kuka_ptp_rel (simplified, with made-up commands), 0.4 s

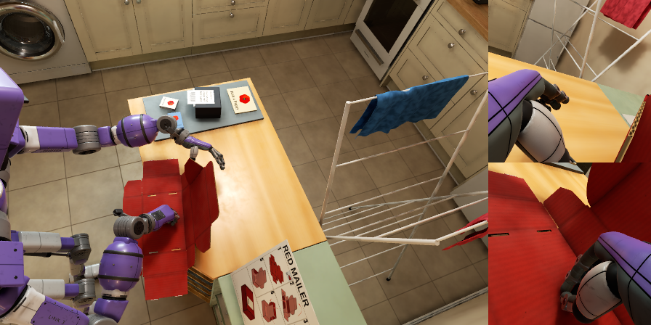R joints 64 35 -62 117 21 -70 44, 473 -34 815, 6 3 -100, 90 42 7, 0, tips 16 44 120, 20 56 123, 4 58 123, -12 63 122. L joints 66 18 -17 66 78 -54 14, 664 79 911, -2 -88 -47, -100 3 -1, 96, tips 15 9 124, 21 -106 124, 4 -106 125, -13 -107 122. Torso joints 416. Base. Camera 486 -489 1986, 26 45 -86, 94 -33 11

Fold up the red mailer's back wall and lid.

R: PTP_REL {A1 -5.53, A2 2.32, A3 0.67, A4 3.36, A5 -11.19, A6 6.38, A7 3.86}
R: GRIP(5.9)
R: SET_thumb({thumb_x -0.6, thumb_y -6.0, thumb_z 1.3})
R: SET_index({index_x 0.9, index_y 2.0, index_z 1.0})
L: PTP_REL {A1 -4.85, A2 1.42, A3 0.18, A4 4.03, A5 4.72, A6 -5.68, A7 -5.84}
L: SET_thumb({thumb_x 0.5, thumb_y 1.1, thumb_z -0.7})
